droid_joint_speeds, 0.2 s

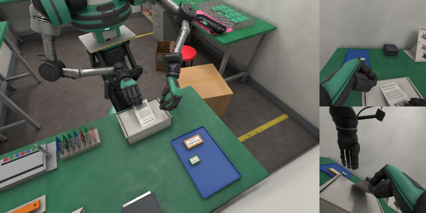R joints 7 29 -59 112 -67 -70 88, 444 -76 134, 75 -12 -65, 64 -9 76, 0, tips 14 42 124, 20 52 125, 4 54 125, -12 48 121, -28 51 109. L joints 54 38 -75 94 41 -31 80, 536 -9 144, 0 -67 -74, -100 1 -1, 0, tips 13 -41 124, 22 -49 125, 4 -51 125, -12 -59 121, -28 -53 109. Torso joints 353. Base. Camera 903 -268 692, -53 35 -77, 58 81 -3

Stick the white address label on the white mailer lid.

[-0.08, -0.06, -0.06, -0.15, -0.19, -0.08, 0.19, 1.00, 0.000, 0.000, 0.000, 0.000, 0.000, 0.000, 0.000, 0.000, 0.000, 0.000, 0.000, 0.000, 0.000, 0.000, 0.000, -0.03, -0.32, -0.06, -0.16, -0.04, 0.00, -0.10, 1.00, 0.000, 0.000, 0.000, 0.000, 0.000, 0.000, 0.000, 0.000, 0.000, 0.000, 0.000, 0.000, 0.000, 0.000, 0.000, 0.000, 0.000, 0.000, 0.00]
